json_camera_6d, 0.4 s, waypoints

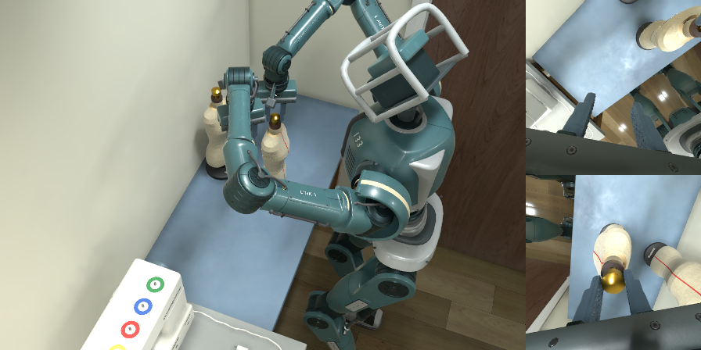R 35 -170 1686, -1 63 78, -100 3 -4, 29. L -54 -89 1513, 0 63 78, 96 -23 18, 49. Base. Camera 1567, 0 -63 -78
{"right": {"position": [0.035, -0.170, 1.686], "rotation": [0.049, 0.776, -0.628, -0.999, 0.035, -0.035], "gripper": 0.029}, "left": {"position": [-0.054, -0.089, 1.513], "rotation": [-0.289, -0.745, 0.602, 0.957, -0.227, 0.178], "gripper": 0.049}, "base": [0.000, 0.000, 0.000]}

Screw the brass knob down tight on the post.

{"right": {"position": [0.035, -0.170, 1.686], "rotation": [0.034, 0.777, -0.628, -0.999, 0.023, -0.026], "gripper": 0.050}, "left": {"position": [-0.054, -0.089, 1.513], "rotation": [-0.289, -0.745, 0.602, 0.957, -0.227, 0.178], "gripper": 0.049}, "base": [0.000, 0.000, 0.000]}
